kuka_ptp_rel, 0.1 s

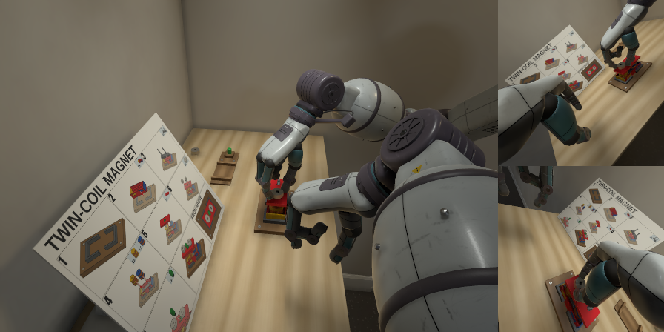R joints 39 37 -23 115 54 -79 -8, 628 -163 93, 0 1 -100, 69 72 1, 11, tips 21 36 153, 23 82 154, 9 54 90. L joints 81 47 -81 137 35 -87 77, 520 59 153, 0 0 -100, -98 18 0, 29, tips 22 -24 154, 22 -92 155, 9 -54 92. Torso joints 525. Base. Camera 523 478 570, 22 -81 -54, -96 -27 0

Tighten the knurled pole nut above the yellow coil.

R: PTP_REL {A1 -1.03, A2 -2.12, A3 -0.18, A4 1.94, A5 -9.09, A6 -3.45, A7 10.58}
R: GRIP(0.0)
R: SET_middle({middle_x 0.1, middle_y 0.7, middle_z -2.3})
L: PTP_REL {A1 -0.01, A2 -0.05, A3 -0.02, A4 -0.06, A5 0.00, A6 0.00, A7 -0.01}
L: GRIP(29.4)
